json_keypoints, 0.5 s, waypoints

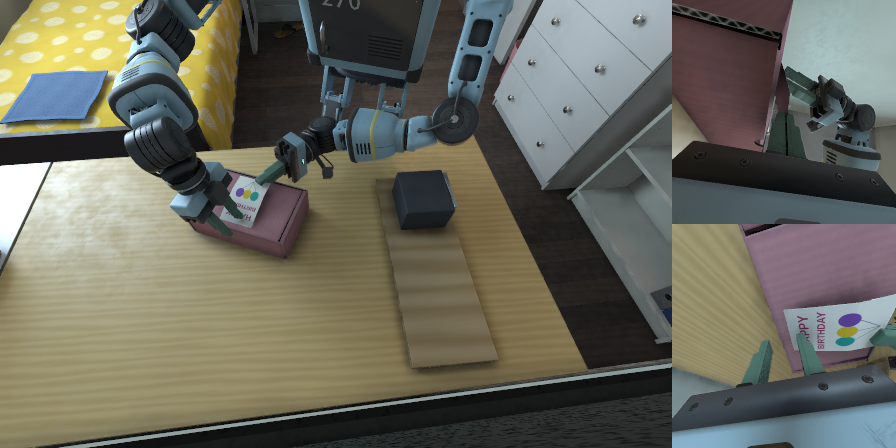R 616 -147 97, 2 32 -95, -100 5 -1, 35. L 495 -127 95, 89 -45 0, 0 0 100, 0. Base. Camera 886 143 653, -50 -12 -86, -26 96 2
{"right": {"points": [612.9, -185.5, 210.5, 643.2, -148.5, 97.1, 588.2, -145.7, 96.7]}, "left": {"points": [387.7, -72.8, 94.8, 494.6, -127.3, 105.4, 494.7, -127.3, 85.1]}, "base": [0.0, 0.0, 0.000]}

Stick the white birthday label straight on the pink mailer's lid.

{"right": {"points": [613.5, -181.8, 197.9, 643.8, -144.9, 84.4, 588.8, -142.0, 84.0]}, "left": {"points": [386.9, -74.4, 95.0, 494.3, -127.9, 109.6, 494.4, -127.8, 81.1]}, "base": [0.1, 0.0, 0.000]}
